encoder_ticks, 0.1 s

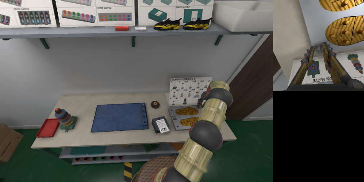R joints 55 58 15 49 0 58 -33, 488 -649 63, 0 0 -100, 38 93 0, 27. Torso joints 256. Base. Camera 55 158 951, 67 -21 -72, -30 -95 0
2673,2711,2219,2602,2050,2706,1674,27,256,0,0,2048

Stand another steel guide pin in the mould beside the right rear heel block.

2671,2685,2215,2615,2050,2722,1676,27,257,0,0,2048
